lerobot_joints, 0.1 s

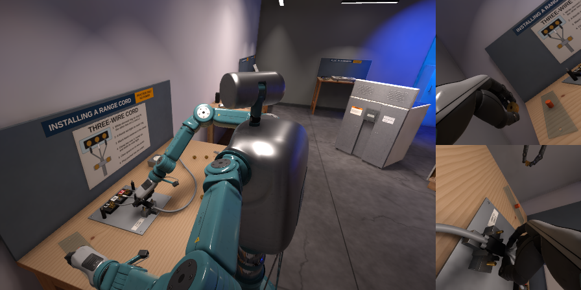R joints 106 -18 -137 74 53 -18 51, 493 162 45, 38 -8 -92, 21 98 0, 9, tips 14 29 108, 20 62 108, 6 45 62. L joints 82 114 -120 122 -71 -30 155, 372 501 130, 64 -1 -77, -76 -16 -63, 16, tips 15 -30 125, 25 -61 126, 6 -60 125. Torso joints 344. Base. Camera -133 673 723, 39 -80 -45, -89 -45 4
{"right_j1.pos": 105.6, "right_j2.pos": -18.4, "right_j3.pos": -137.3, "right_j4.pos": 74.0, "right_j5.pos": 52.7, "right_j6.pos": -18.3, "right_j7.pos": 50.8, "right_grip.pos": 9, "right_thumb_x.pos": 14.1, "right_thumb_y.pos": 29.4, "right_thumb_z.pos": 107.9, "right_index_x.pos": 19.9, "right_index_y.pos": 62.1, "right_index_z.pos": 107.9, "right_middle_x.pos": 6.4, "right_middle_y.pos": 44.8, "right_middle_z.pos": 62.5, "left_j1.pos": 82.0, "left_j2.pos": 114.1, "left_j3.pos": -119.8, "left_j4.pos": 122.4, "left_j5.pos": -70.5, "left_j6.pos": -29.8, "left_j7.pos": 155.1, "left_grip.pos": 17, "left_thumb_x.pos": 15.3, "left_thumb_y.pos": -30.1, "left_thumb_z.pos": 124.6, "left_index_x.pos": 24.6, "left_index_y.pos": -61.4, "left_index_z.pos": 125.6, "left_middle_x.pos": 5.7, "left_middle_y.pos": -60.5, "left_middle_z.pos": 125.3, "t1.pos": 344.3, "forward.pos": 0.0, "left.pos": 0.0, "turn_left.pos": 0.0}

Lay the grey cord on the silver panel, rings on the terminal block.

{"right_j1.pos": 105.2, "right_j2.pos": -17.8, "right_j3.pos": -135.9, "right_j4.pos": 73.8, "right_j5.pos": 54.0, "right_j6.pos": -19.3, "right_j7.pos": 48.4, "right_grip.pos": 0, "right_thumb_x.pos": 18.5, "right_thumb_y.pos": 40.3, "right_thumb_z.pos": 101.9, "right_index_x.pos": 20.0, "right_index_y.pos": 51.2, "right_index_z.pos": 102.8, "right_middle_x.pos": 6.4, "right_middle_y.pos": 44.6, "right_middle_z.pos": 62.9, "left_j1.pos": 81.9, "left_j2.pos": 114.2, "left_j3.pos": -119.7, "left_j4.pos": 122.5, "left_j5.pos": -70.4, "left_j6.pos": -29.7, "left_j7.pos": 155.0, "left_grip.pos": 1, "left_thumb_x.pos": 18.4, "left_thumb_y.pos": -46.0, "left_thumb_z.pos": 119.6, "left_index_x.pos": 22.7, "left_index_y.pos": -49.9, "left_index_z.pos": 121.5, "left_middle_x.pos": 6.3, "left_middle_y.pos": -57.5, "left_middle_z.pos": 123.7, "t1.pos": 343.8, "forward.pos": -0.2, "left.pos": -0.1, "turn_left.pos": 0.0}
